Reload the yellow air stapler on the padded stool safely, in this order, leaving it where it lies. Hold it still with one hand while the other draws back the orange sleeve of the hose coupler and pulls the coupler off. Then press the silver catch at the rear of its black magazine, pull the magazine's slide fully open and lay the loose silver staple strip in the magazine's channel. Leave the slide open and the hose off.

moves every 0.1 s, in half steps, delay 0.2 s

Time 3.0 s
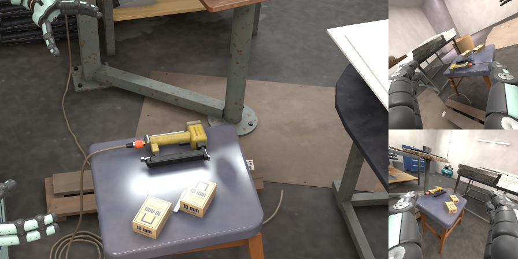C543 R417777475575507566566483427152t500408677i515590678m485590678e346686435 L416790664572507431436543436152t500592677i515409678m485409678e333702711

hold
R502500506498496504500t500504500i500497500m500497500 L503500498t500496500i500504500m500504500
R507500515496492508500t500507500i500493500m500493500 L508498494501500502500t500493500i500508500m500508500
R511500527492488516500t500510500i500490500m500490500 L513498490t500490500i500510500m500510500
R515502536488484524500t500510500i500490500m500490500 L515498486502498503500t500490500i500510500m500510500
R517500542485482527500t500509500i500490500m500490500 L519498483502498503500t500491500i500510500m500510500
R518502544485484527500t500507499i500490499m500490499 L524496482504498505500t500493500i500510500m500510500
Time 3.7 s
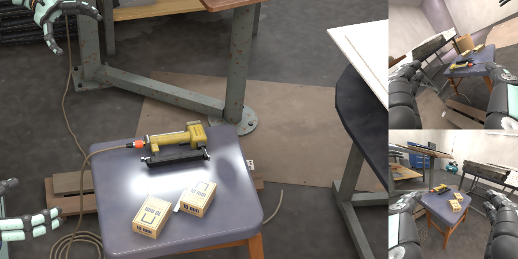C543 R418778480569516570572486432141t500417677i515581679m485581679e349682439 L418790662572508432435543437141t500583677i515419678m485419678e334702710

R518502544485486527500t500506499i500490499m500490499 L525496481504498505500t500494500i500510500m500510500
R518502547484488525500t500506500i500490500m500490500 L527494477504498505500t500494500i500511500m500511500
R518500547483488523500t500507500i500490500m500490500 L529496475504498505500t500493500i500511500m500511500
R517500545483490523500t500508500i500489500m500489500 L532494473505498506500t500493500i500511500m500511500
R517502545481494522500t500508500i500488500m500488500 L532494473505498506500t500492500i500511500m500511500
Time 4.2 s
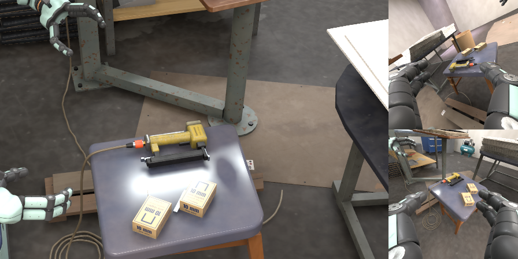C543 R423779492552540575583496444114t500429677i515565678m485565678e356670452 L424789657573513433435542437113t500571677i515435678m485435678e339698706

R518502547481496522500t500508500i500488500m500488500 L531494471505498506500t500492500i500511500m500511500
R518502547482498519500t500508500i500488500m500488500 L532496473505498506500t500491500i500511500m500511500
R517502545483500518500t500509500i500489500m500489500 L532494473505498504500t500491500i500512500m500512500
R517502545484500515500t500509500i500489500m500489500 L532494473505498504500t500491500i500512500m500512500
R516502548483502513500t500509500i500489500m500489500 L532494473505498506500t500491500i500512500m500512500
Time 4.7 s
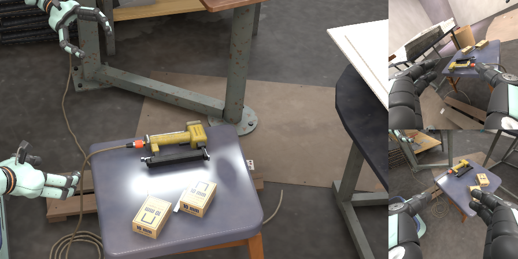C543 R427781504539561569585504448084t500441677i515548678m485548678e359660464 L433788649573520435433541438085t500559677i515452678m485452678e345694699

R516502548483504513500t500509500i500490500m500490500 L532494473505498506500t500491500i500512500m500512500
R516502548484504512500t500510500i500495500m500495500 L532494473505498506500t500490500i500512500m500512500
R516504548484506509500t500511500i500496500m500496500 L532496473505498506500t500489500i500512500m500512500
R515504546486508508500t500511500 L532496473505498506500t500489500i500511500m500511500
R515502546486508505500t500502500i500497500m500497500 L532494473504498505500t500489500i500511500m500511500
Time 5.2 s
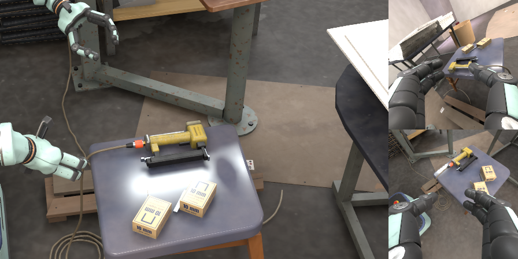C543 R431782517532575558583507445057t500455677i515535678m485535678e361655474 L442787642573526437432540438052t500545677i515470678m485470678e350690692

R516502548486510505500t500508498i500492498m500492498 L532494473504496505500t500489500i500506500m500506500
R516504548486510505500t500502500i500499500m500499500 L532494473506496505500t500489499i500505499m500505499
R514504547487510503500t500503500i500499500m500499500 L532494473506498505500t500489499
R514506547490512500500t500501501i500504501m500504501 L532494473505498506500t500489500
R514506547490512500500 L532496473505498506500t500497499i500503499m500503499
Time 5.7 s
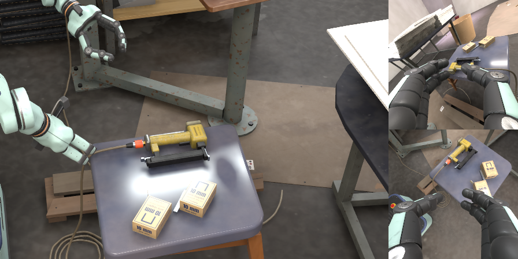C543 R436783529532583546578504437042t500465676i515529677m485529677e364653482 L451785635573532439431539439024t500528677i515482678m485482678e355687685

R515504546490514497500 L532496473505498506500t500493497i500509498m500509498
R516502548492514496500 L533494475504498505500t500498500i500500501m500500501
R515506546492514496500 L532494473504498505500t500496500i500501500m500501500
R515506549494514495500 L532496473505498506500t500491497i500504498m500504498
R512504546495514494500 L532496473505496506500t500500501i500498501m500498501
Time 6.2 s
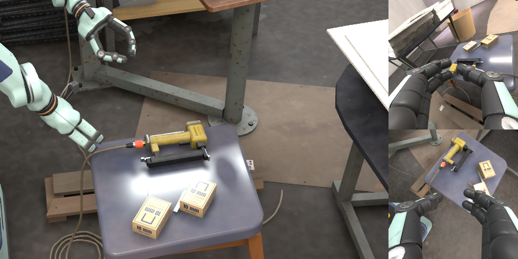C543 R440785542538586534570498428044t500466677i515532678m485532678e369653489 L460784628572538441430538439009t500518675i515486677m485486677e359685677

R514504545497514492500 L532494473506496505500
R515504546498516491500 L532494473506498505500
R516504548500516490500 L533494475504498505500i500498500m500498500
R514504547502514489500 L532494473504498505500
R514506547503514488500 L532494473505498506500
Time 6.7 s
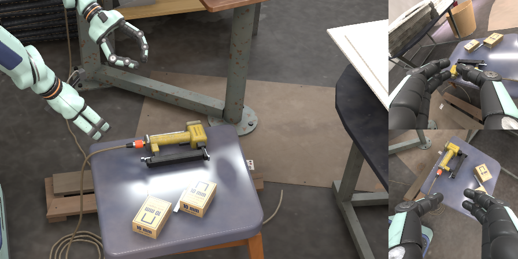C543 R444786554548584525558491419044t500466677i515532678m485532678e377658491 L469783620570544445429537440011t500518677i515484678m485484678e364684669

R514506547503514488500 L532496473505498506500
R515506546505514486500e543534523 L534496472505498504500
R515506546506514485500e543538523 L532494473505498504500
R515506546506514485500e542538528 L532494473505496506500
R514506547509514486500e541538531 L531494474505496506500
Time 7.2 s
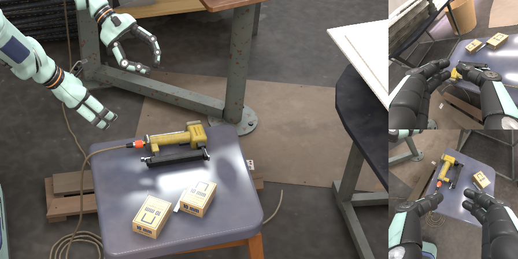C543 R448788567560578520546488412044t500466677i515532678m485532678e388665497 L478782613569550447428536440011t500518677i515484678m485484678e368684660

R512506546511512484500 L529496478504498505500
R512506546511512484500 L526496478502498503500
R512508546513512485500 L523496480502498503500
R514508547515510483500 L521494484504498502500
R514508545515510483500 L517496487504498502500
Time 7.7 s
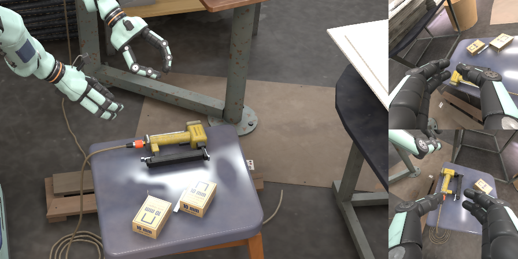C543 R452789579572567519533491406044t500466677i515532678m485532678e399676505 L485781606568555450428534440011t500518677i515484678m485484678e371686652

R512506539515508486500 L515498486502500503500
R510504530512506489500 L511498492
R506502518508504491500 L508498494
hold
hold
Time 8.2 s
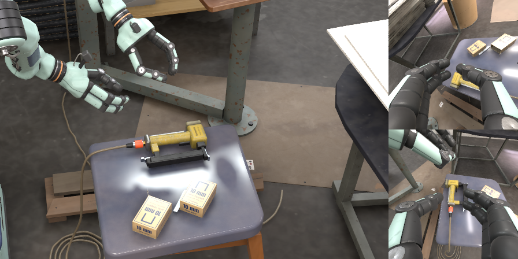C543 R456791589581555521525499403044t500466677i515532678m485532678e407686514 L489781603566557452427534440011t500518677i515484678m485484678e373686646

hold
R500504500 L498504501
R500514500e502516496 L500514500e499512498
R500528500e501530494 L500528500e499526496
R500540500e500542497 L500540500e499538498
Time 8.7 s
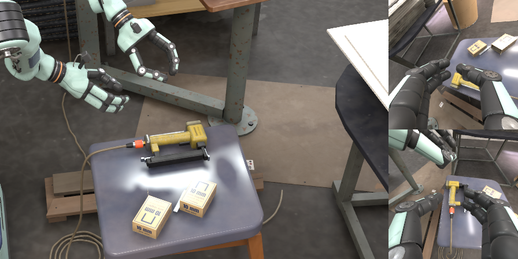C543 R456791590581554521525500403044t500466677i515532678m485532678e407688515 L490781603567557452428534440011t500518677i515484678m485484678e374687646

R500548500e503548500 L500548500e501546502
R500552500e504550502 L500552500e502548503
R500546500e503544500 L500546500e501544502
R500540500e499540498 L500540500e500540503
R500538500e499540498 L499540498e498540501
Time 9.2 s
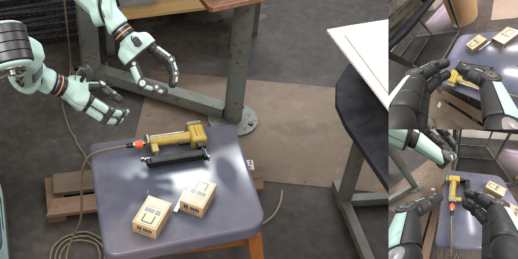C543 R456804590581554521525500403044t500466677i515532678m485532678e408700515 L490794603567557452428534440011t500518677i515484678m485484678e374697645

R500540500e499540498 L500542500e500540500
R500540500e499538498 L500540500e500538500
R500538500e499538498 L500538500e500538500
R500540500e499538498 L500538500e500538500
R500540500e500540500 L500540500e500540500
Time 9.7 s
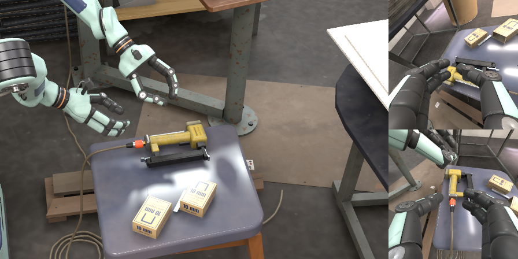C543 R456814590581554521525500403044t500466677i515532678m485532678e408711515 L490804603567557452428534440011t500518677i515484678m485484678e374708646

R500540500e500540500 L500540500e500540500
R500536500e499536498 L500538500e497538500
R500526500e494528495 L498526501e495530496
R498512501 L500512500e495516496
L500502500e499504498
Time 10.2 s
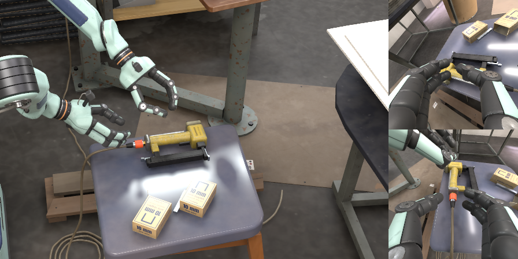C543 R456825590581554521525500403044t500466677i515532678m485532678e408722515 L490815603567557452428534440011t500518677i515484678m485484678e374719646

Le500498500
hold
hold
R511514502 L506514495
R524528505 L513530490
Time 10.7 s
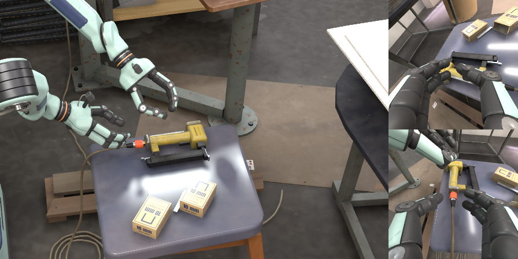C543 R456826590581554521525500403044t500466677i515532678m485532678e408723515 L490816603567557452428534440011t500518677i515484678m485484678e374721645

R529536505 L517542487
R529536505 L517540487
R529534505 L516540488
R524532505 L516538491
R515524503 L511530494
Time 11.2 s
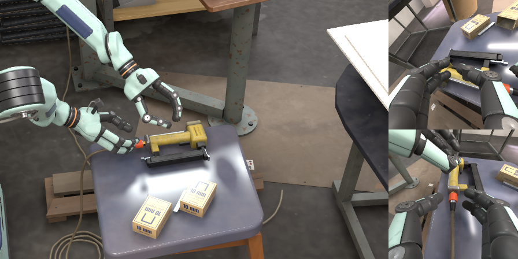C543 R463833591581554521525500403044t500466677i515532678m485532678e411730516 L493824600566557452427534440011t500518677i515484678m485484678e377728643

R511522502 L503524498
R510520503 L502520499
R508520504 L500520500
L500514500501500502500
R502502499
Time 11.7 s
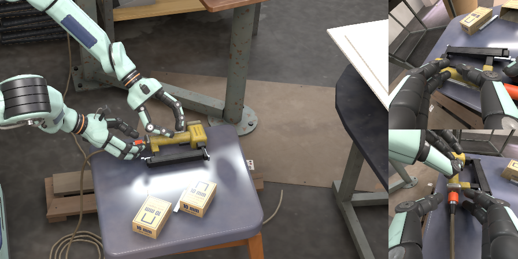C543 R466840592581554521525500403044t500466677i515532678m485532678e413736517 L495832599566557452427534440011t500518677i515484678m485484678e380736643

hold
R500502500
hold
L500508500
L500512500
L500518500m500500501
L499524498
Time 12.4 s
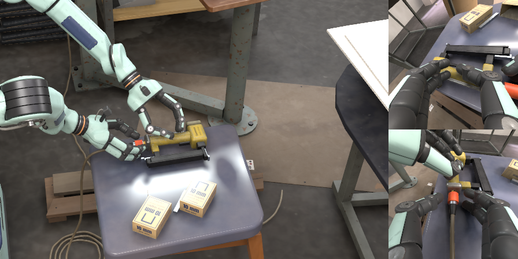C543 R467841592581554521525500403044t500466677i515532678m485532678e414737518 L495833599566558452427534440012t500518677i515484678m485483678e381737643

L499526498m500501501
L498528497
hold
Lm500503501
hold
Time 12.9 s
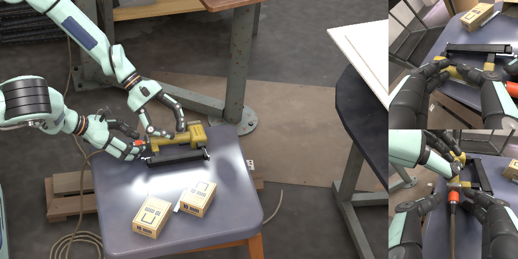C543 R467841592581554521525500403044t500466677i515532678m485532678e414738518 L495833600567557453428535440013t500518677i515484678m485482678e381738644

Lm500504501
Rt500502500i500498500m500499500
Rt500505500i500495500m500495500 L499530496m500505501
Rt500505500 L499534496
Rt500505500i500495500m500495500
Rt500505500i500495500m500495500
Rt500505500i500495500m500495500 Lm500505501
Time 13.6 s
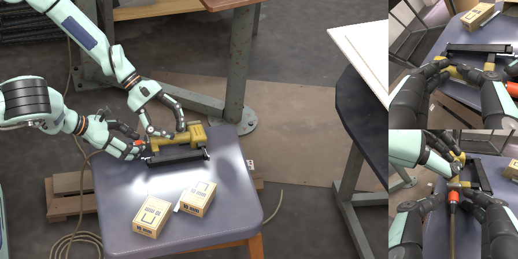C543 R467841592581554521525500403036t500470677i515529678m485529678e414738518 L495833600568557453429536440013t500518677i515484678m485482678e381738644

Rt500505500i500495500m500495500 L498534494498502504500
Rt500505500i500495500m500495500
Rt500505500i500495500m500495500
Rt500501500i500499500m500495500 Lm500505500
Rt500499500i500500499m500495500
